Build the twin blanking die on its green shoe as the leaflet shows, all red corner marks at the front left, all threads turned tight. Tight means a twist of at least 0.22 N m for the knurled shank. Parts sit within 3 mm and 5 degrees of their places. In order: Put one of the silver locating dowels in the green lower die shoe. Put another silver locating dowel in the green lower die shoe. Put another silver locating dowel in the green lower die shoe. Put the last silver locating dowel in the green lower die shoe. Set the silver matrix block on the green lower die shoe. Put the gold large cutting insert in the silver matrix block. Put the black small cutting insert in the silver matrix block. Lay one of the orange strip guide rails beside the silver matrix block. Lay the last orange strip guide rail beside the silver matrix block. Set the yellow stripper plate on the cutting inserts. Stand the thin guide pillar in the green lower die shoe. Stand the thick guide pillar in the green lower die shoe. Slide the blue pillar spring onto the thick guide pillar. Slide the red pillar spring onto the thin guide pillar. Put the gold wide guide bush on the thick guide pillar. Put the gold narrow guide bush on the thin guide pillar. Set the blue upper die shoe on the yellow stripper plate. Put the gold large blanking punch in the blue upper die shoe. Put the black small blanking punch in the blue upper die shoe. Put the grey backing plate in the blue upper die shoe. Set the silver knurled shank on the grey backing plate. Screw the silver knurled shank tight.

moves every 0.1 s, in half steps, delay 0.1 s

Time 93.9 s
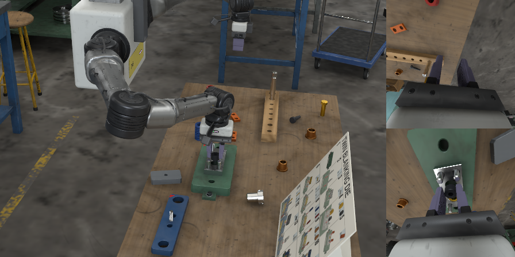C529 R525733625501600500401501516025e465671572 L552702773500600500516500599033e518661847

R500518500
R500516500
R499518502
R499512502
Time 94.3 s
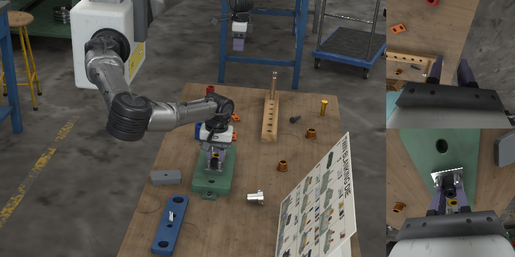C529 R525738625500600500401500515025e466673572 L552702773500600500516500599033e518661847

hold
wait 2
R499500502500500500510
hold
hold
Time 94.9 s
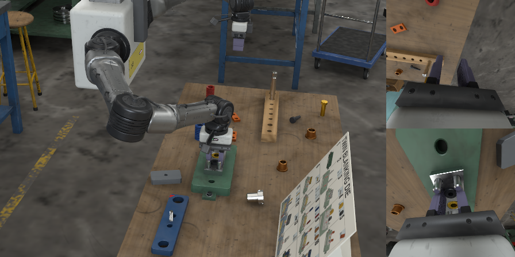C529 R525740625500600500401500516025e466673572 L552702773500600500516500599033e518661847

R500500500
hold
hold
R500484500
R500456500
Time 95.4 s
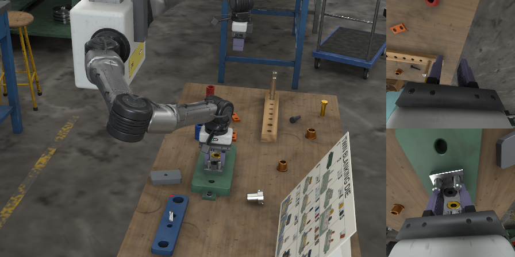C529 R525740625500600500401500516035e466673572 L552702773500600500516500599033e518661847

R505442519500498500506
R513450554500496500500
R522470587500492500500e579486530
R526488602500488500500e596490541
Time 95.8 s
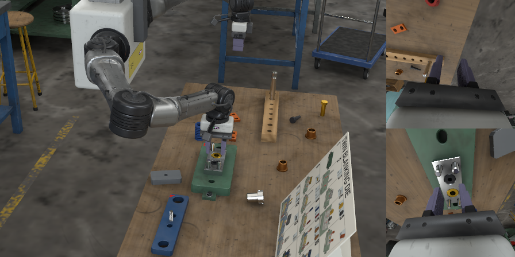C529 R526730630500600500401500514036e469671573 L551702773500600500516500599033e518661847

R526500605500486500500e599496549
R525506607500484500500e599502556
R525508607500484500500e595502563
R526510605502484501500
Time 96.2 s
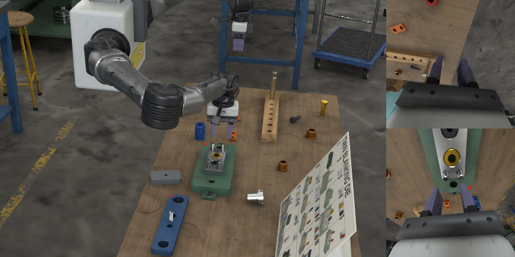C529 R531729652500600500400500504041e489670583 L552702773500600500516500599033e518661847

R526512605502484501500
R526514605500484500500
R524516604500484500500
R524518604501484498500
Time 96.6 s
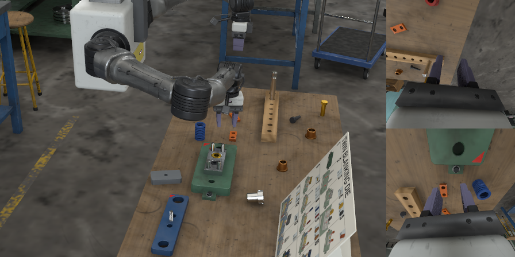C529 R537731674500600500400500493041e507672599 L552702773500600500516500599033e518661847

R524518604501484498500e561512593
R524520604500484500500e556512596
R526520602500484500500e549514598
R526524602501484498500e542518601
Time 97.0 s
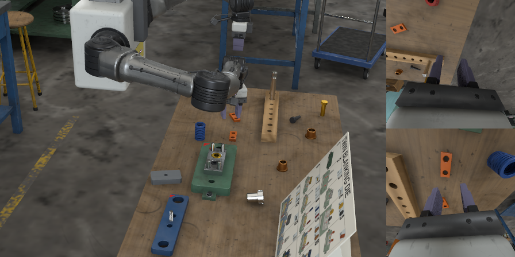C529 R542735696500600500402499481041e520674618 L552702773500600500516500599033e518661847

R522524594501488498500
R519522579501492498500
R513520557
R509516533500498500500
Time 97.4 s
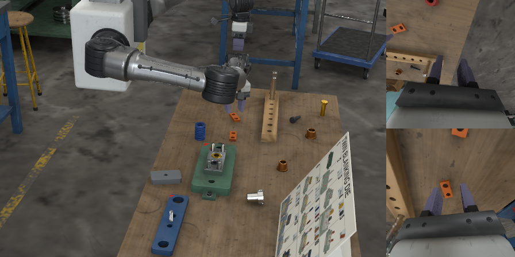C529 R546740715500600500404500472041e528678637 L552702773500600500516500599033e518661847

R503512515
hold
hold
hold
